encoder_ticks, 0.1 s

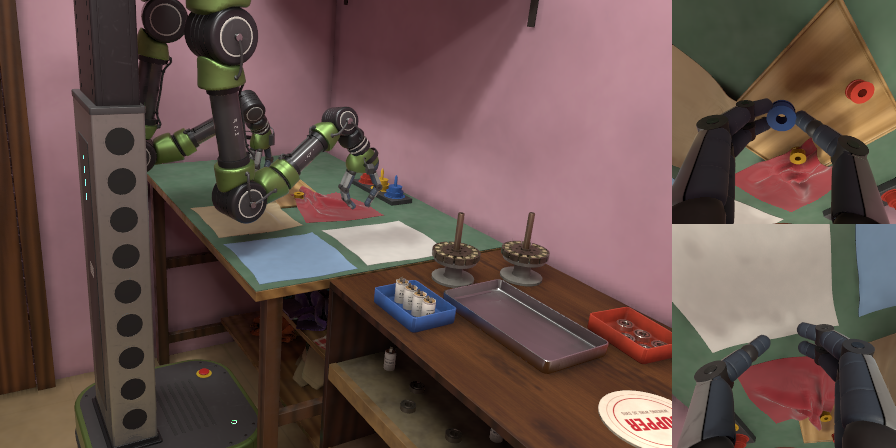R joints -13 2 122 -15 -86 -161, 500 -156 888, 0 0 -100, -98 18 0, 30, tips 0 -24 145, 12 23 146, -12 23 147. L joints -12 -19 138 -29 -90 -140, 367 215 871, 0 0 -100, 81 59 0, 23, tips 0 20 145, 12 -21 147, -12 -21 147. Torso joints 586. Base. Camera -405 -1582 1445, 47 81 -35, 87 -48 6
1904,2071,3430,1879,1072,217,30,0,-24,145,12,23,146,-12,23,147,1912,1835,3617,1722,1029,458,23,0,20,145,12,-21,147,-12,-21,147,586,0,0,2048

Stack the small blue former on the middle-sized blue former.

1904,2071,3430,1879,1072,217,30,0,-24,145,12,23,146,-12,23,147,1906,1879,3612,1723,995,437,9,0,11,142,12,-14,145,-12,-12,144,586,0,0,2048
